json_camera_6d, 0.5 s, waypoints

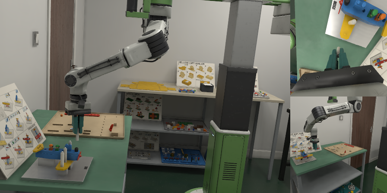R -281 140 1295, -7 98 20, -86 4 -50, 11. Base. Camera 528, 7 -98 -20
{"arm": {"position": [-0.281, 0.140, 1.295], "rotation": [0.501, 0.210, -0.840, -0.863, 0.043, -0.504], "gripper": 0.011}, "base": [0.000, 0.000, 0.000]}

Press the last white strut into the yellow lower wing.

{"arm": {"position": [-0.289, 0.158, 1.243], "rotation": [0.493, 0.209, -0.845, -0.867, 0.034, -0.497], "gripper": 0.000}, "base": [0.000, 0.000, 0.000]}
